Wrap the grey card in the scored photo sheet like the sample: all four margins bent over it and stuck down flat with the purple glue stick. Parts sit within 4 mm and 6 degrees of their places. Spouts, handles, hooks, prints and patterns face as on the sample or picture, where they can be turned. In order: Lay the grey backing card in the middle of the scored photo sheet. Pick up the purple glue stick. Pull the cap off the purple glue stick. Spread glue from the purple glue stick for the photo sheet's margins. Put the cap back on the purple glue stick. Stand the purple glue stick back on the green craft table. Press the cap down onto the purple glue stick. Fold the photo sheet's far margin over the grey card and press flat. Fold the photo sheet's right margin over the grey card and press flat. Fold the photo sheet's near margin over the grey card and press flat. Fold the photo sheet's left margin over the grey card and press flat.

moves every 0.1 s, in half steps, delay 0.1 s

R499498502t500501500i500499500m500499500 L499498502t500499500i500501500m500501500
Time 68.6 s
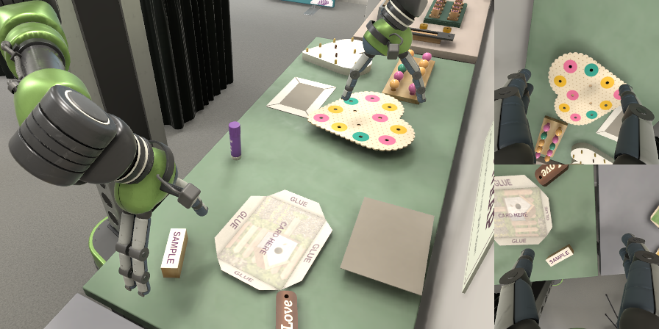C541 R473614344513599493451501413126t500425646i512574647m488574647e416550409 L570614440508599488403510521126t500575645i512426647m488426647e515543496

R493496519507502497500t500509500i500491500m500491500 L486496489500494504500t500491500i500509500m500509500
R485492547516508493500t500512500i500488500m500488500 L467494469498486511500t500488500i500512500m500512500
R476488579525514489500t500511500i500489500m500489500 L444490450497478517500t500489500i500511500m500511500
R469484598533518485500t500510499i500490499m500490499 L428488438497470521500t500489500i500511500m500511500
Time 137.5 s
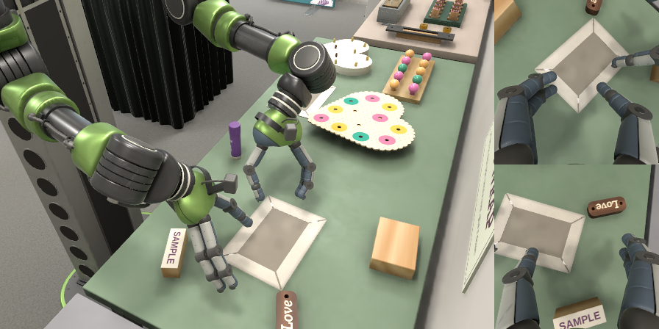C541 R493635358552583479477490403126t500429647i512574646m488573646e398583413 L515634392505584445402495483059t500539646i512463646m488463647e469576485

R450438440505524496500 L503438582499474496500
R460454450503518498500 L504454566500480497500
R476474468502512499500 L503472540499488498500
hold
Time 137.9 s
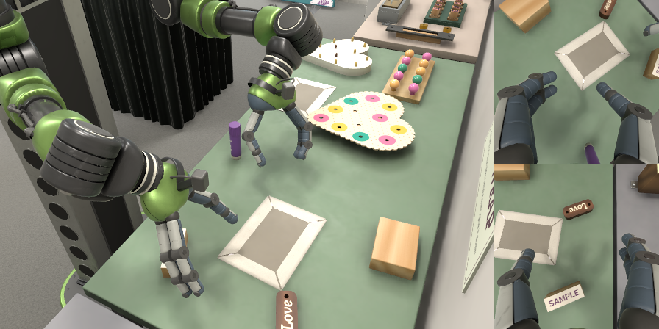C541 R485624348551582474464493407126t500426645i512574646m488573646e398582415 L516624406515583446405497469059t500539646i512463646m488462647e458581497

L499496508500498500500
hold
hold
L498498501
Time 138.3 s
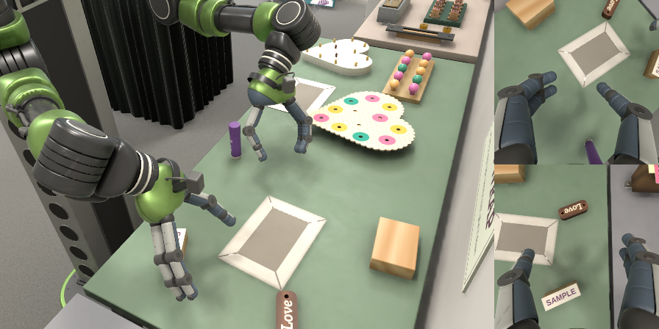C541 R485624348551582474463493407126t500426645i512574646m488573646e398582415 L516623407515583446405497468059t500539646i512463646m488462647e458581498

hold
hold
hold
hold
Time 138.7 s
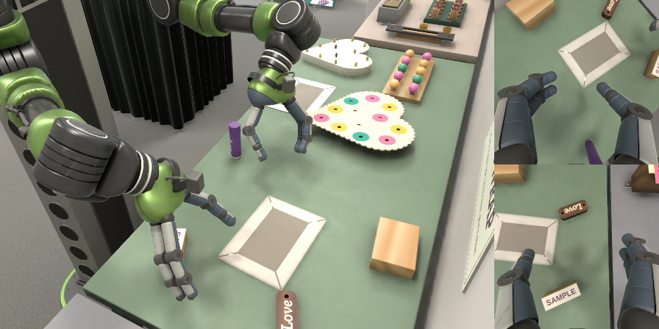C541 R485624348551582473463493407126t500426645i512574646m488573646e398582415 L516623407515583446405497468059t500539646i512463646m488462647e458581498

hold
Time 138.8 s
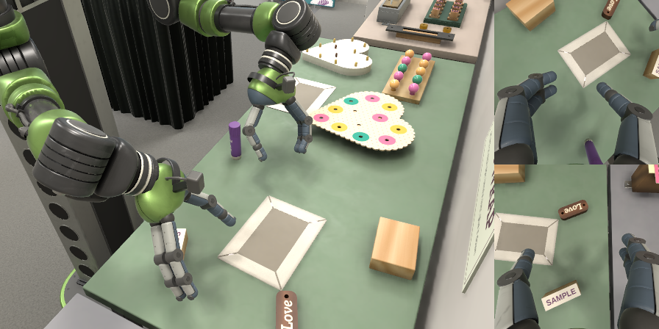C541 R485624348551582473463493407126t500426645i512574646m488573646e398582415 L516623407515583446405497468059t500539646i512463646m488462647e458581498

hold
hold
hold
hold
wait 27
done
